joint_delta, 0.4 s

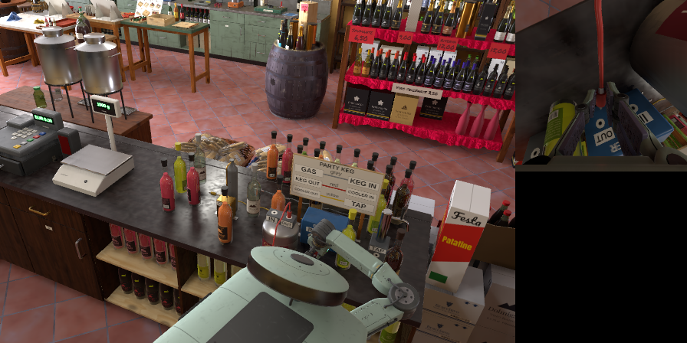R joints 35 101 -76 117 -94 80 -90, 694 241 87, 37 25 -89, 4 96 29, 16. Torso joints 618. Base. Camera -467 -353 1306, 66 53 -54, 64 -77 3

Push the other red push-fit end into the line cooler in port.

R402448486329543446235484 B500500500
